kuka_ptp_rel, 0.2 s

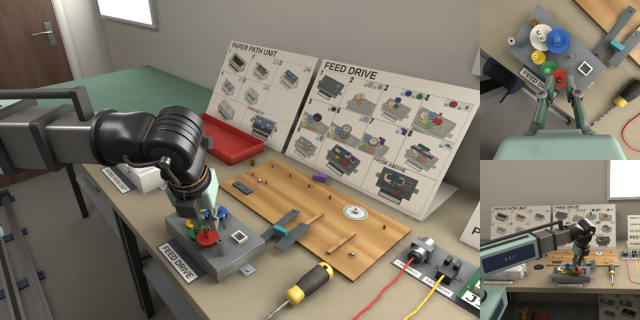R joints 53 93 57 59 21 -94 87, 456 -410 96, 28 23 -93, 66 -75 1, 20. Torso joints 634. Base. Camera 203 -847 512, 54 68 -50, 77 -63 -4

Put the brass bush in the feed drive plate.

PTP_REL {A1 -2.85, A2 0.96, A3 -1.6, A4 -1.6, A5 -1.72, A6 1.43, A7 -15.37}
